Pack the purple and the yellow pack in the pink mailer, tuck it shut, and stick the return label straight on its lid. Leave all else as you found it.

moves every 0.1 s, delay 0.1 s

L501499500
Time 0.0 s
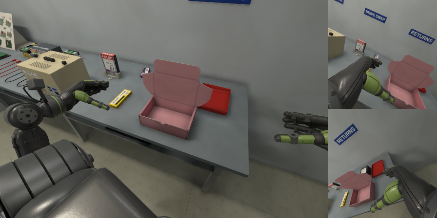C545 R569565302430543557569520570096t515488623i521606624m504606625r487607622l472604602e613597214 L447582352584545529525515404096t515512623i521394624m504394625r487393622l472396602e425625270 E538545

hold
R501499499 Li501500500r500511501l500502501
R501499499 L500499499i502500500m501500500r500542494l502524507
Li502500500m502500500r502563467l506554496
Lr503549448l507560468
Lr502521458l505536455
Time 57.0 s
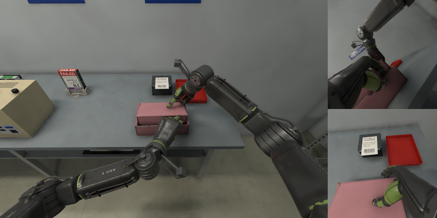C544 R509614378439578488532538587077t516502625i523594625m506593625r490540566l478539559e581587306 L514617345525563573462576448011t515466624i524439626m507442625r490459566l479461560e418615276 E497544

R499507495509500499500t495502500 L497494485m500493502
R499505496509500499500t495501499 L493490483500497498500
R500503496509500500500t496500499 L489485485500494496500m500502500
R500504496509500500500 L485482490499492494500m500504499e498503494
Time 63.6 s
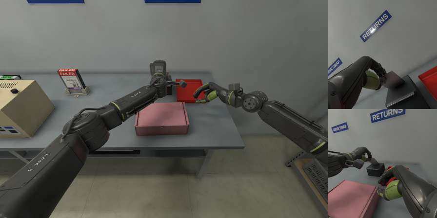C544 R536603373425565513496476597011t515534625i523560625m506560626r490540566l478539560e615583280 L498590417498567574502575433000t515459623i523448625m506448625r490459558l478459553e447576308 E497544

L500486459502498500500i499507498r500499498e470511496
L499496449503497500500e471516493
L500500445503497500500e476518491
L501503444502497500500t501489496i498507497r499499499l500499499e481518490
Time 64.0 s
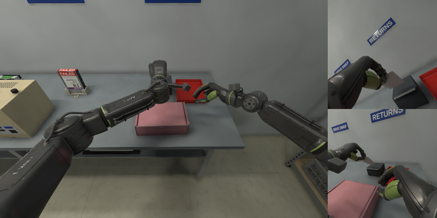C544 R536603373425565513496476597011t515534625i523560625m506560626r490540566l478539560e615583280 L498589398495564577504577436000t515460624i524449625m506448625r490458557l478459552e434582306 E497544

L500503444502497501500e486517491
L500502444503497501500e490516491
L500502445503497500500e494516491
L500502454502497500500e497513493
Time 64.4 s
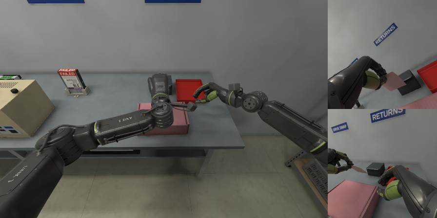C544 R536603374425565513496476597011t515534625i523560625m506560626r490540566l478539560e615583281 L498590375492561579506579439000t515460624i523449625m506448625r490457556l478458551e428589302 E497544

L500502465e500510495
L500500480501499500500e501505498
hold
hold
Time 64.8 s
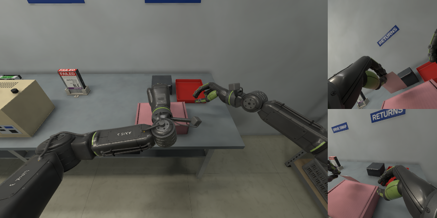C544 R536603374425565513496476597011t515534625i523560625m506560626r490540566l478539560e615583281 L498590365490560579507580441000t515460624i523449625m506448625r490457556l478458551e428591300 E497544

hold
L497509499500501498500
L495517498500502496500
L495518497500502497500
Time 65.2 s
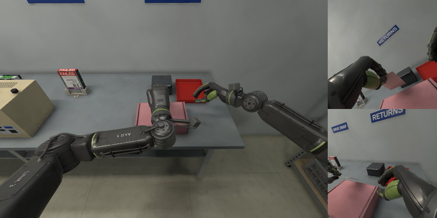C544 R536603374425565513496476597011t515534625i523560625m506560626r490540566l478539560e615583281 L497594365493560580509580440000t515460624i523449625m506448625r490457556l478458551e426594299 E497544

R496499499 L498515495
R484501499 L500513491
R470503499 L500513487
R456505500 L499514486e498507495
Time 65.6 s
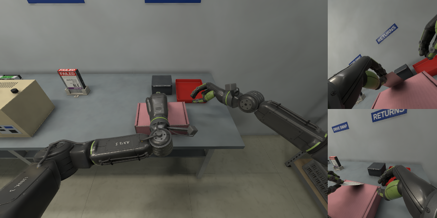C544 R530604374425565513496476597011t515534625i523560625m506560626r490540566l478539560e612585283 L497600362494560580509580440000t515460624i523449625m506448625r490457556l478458551e425597296 E497544

R448506500 L499515486t500489496e498506495
R445506499 L499515489
R447506499 L499517490
R453507499 L500518491
